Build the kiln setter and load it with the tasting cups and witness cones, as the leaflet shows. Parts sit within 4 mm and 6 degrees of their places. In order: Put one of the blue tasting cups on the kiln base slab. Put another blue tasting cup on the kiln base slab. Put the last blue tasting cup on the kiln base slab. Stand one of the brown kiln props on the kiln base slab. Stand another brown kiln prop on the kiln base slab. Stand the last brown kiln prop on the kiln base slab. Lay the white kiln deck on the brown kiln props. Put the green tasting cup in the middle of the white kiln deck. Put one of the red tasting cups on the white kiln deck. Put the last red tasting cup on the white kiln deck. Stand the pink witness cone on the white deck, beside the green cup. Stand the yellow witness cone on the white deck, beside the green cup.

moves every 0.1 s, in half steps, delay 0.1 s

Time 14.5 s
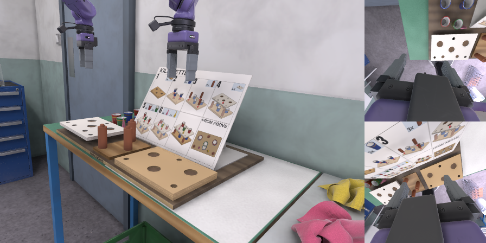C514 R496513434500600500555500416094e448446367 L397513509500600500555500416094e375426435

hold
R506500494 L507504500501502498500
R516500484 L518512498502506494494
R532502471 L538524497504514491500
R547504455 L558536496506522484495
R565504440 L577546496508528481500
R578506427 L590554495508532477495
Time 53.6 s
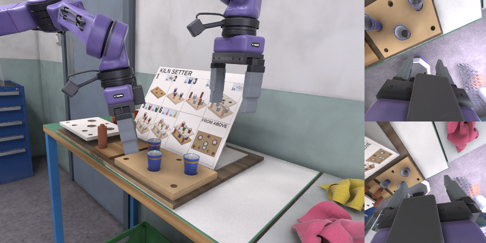C514 R520520367500600501544500410094e450454332 L470546369521598504519500402060e405473430

hold
R515512517 L514510514
hold
hold
hold
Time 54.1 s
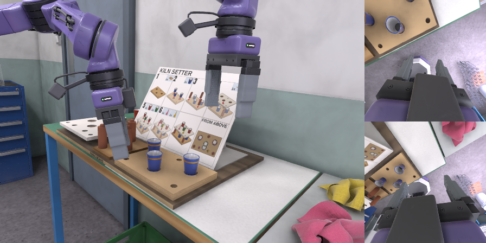C514 R519522363500600500542500409094e444454326 L469547367520598503517500401060e402473426

hold
hold
hold
hold
hold
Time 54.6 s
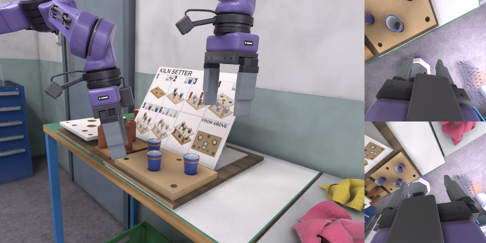C514 R518521363500600500542500409094e443454326 L468546367521598503517500401060e402473426

hold
hold
L501504496496502499495
L498508489488502499484
L493514478479504498500
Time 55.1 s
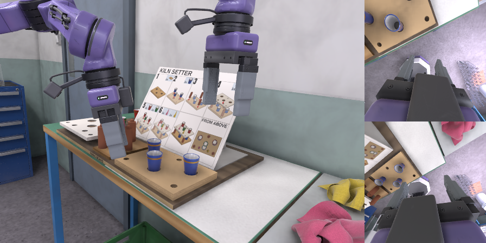C514 R518521363500600500542500409094e443454326 L468547366521598501516497401044e402473427

L488520471471506497486
L487524462465510495500
L487526458458510494492e500544550
L488524456456510494500e495554557
L487520458455510492500
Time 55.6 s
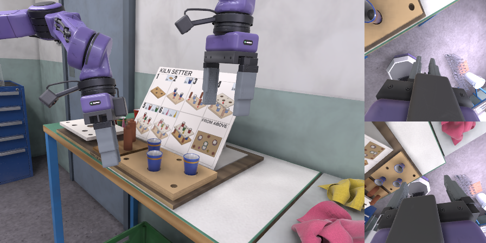C514 R518521363500600500542500409094e443454326 L465552357523594474510471405022e402481436

L487512462455508489500
L486506464456506487500
L486500467457504485500
L487498469455502484500e480556552
Re500500500 L488494475456500483500e477556549
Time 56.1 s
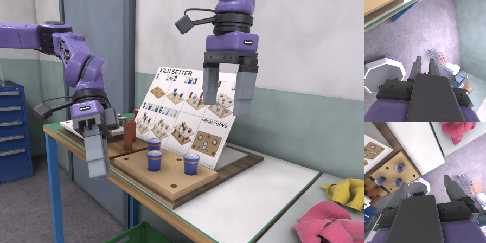C514 R518521363500600500542500409094e443454326 L462553349530577443501440420022e399491447

L488490482457498481500e475552548
L489482488460496478500e473546544
L488482492460494478500e469554542
L489478498460492478500e462570542
L488476504461490479500e447602539
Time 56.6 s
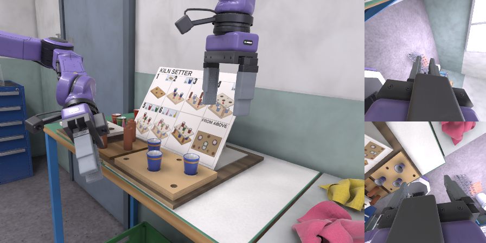C514 R518521363500600500542500409094e443454326 L460550347542550424492419442022e393503457

L488474514462486477500e429630534
L489472524463482475500e414642524
L490472532465480474500
L490472537466478475500
L490472544468476476500
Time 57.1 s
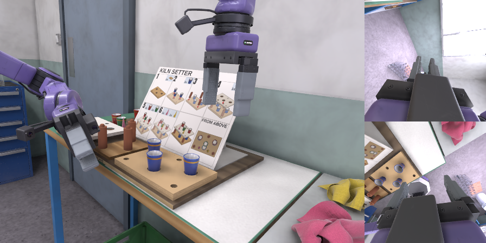C514 R518521363500600500542500409094e443454326 L457544351558519421482408465022e375531462

L488472554470472477500e371624462
L486474563471468478500e363614446
R496500502 L485478569473466479500e363598435
R486502510500498500500 L483480575475464481500e368578431
R474506521500494500495 L483484580476464482500e375562428
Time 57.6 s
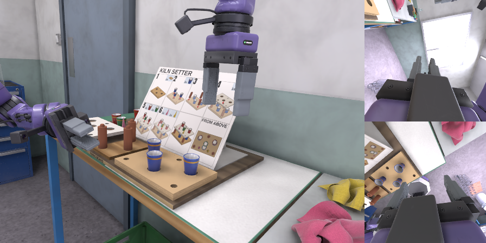C514 R517521364500600500542500409094e443453326 L454538365575492435473406480022e347554452

R454512539500488500500 L478486586477462484500
R435516557500484500495 L475490591478460486500
R417520574500480500500 L471492596477458487500
R405522583500478500495 L469496597479458488500e403508440
R400526587500476500500 L466500600480456491500e410500444
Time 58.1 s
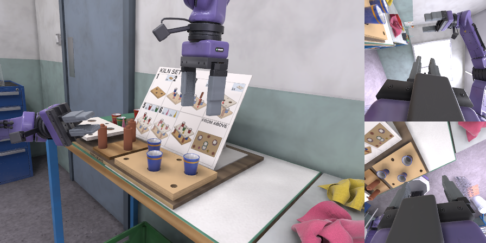C514 R503525376500600500553500415079e437447330 L448535385589474462467406487022e323560438

R399526586500476500495 L464506604482456495500
R399528586500476500500 L459508607483454496500e418488457
R399526586500476500496 L455510607484454499500e426482470
R398526588502476501500 L451516605486454500500e435478483
R398526588502476501495 L450520604484456502500e442476500
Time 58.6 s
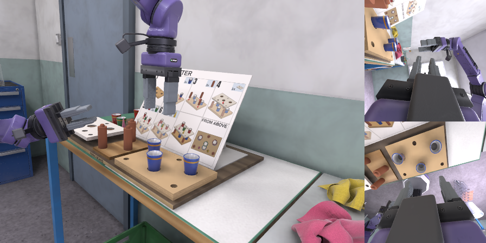C514 R480531395501600500568499426070e428442339 L438537408595469496469406487022e305557431

R399526589502476501500 L445524603485456504500e449474521
R400526587500476500495 L443526604484456509500e456470538
R400526587500476500500e477516545 L436530602486454510500e460466545
R399528586500476500495e493524536 L433534600485454512500e466466547
R398528588502476501500e509534530 L432536594485456512500e470464545
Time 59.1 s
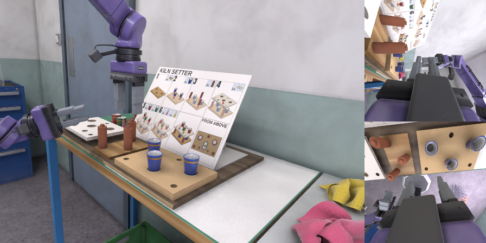C514 R458537415501600499580499440055e422445349 L425542430592475530478403489022e295550440

R402528586502476501497e513544531 L430538590486456514500e473464544
R409528578502476501500e514548533 L428540586484456516500e477464542
R421532567500480500500e511552534 L425544582485458519500e479464542
R447536546500486500500e515548524 L427546576484458520500e485470533
R471538526e519542515 L431554567485460519500e489476527
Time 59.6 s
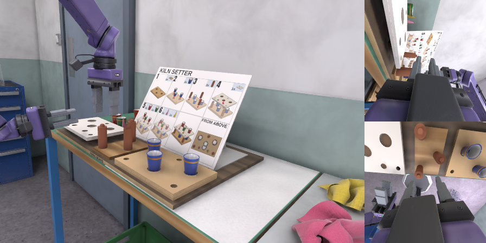C514 R439544431501600499589499454052e425455356 L409551449580490559492400495022e289542450

R489528509502498501500 L442564550487468515500e502482530
L454574536492480512500e513484538
L470568523e520490538
R500500500 L483556515499494502500e523496530
L492534504e518502517
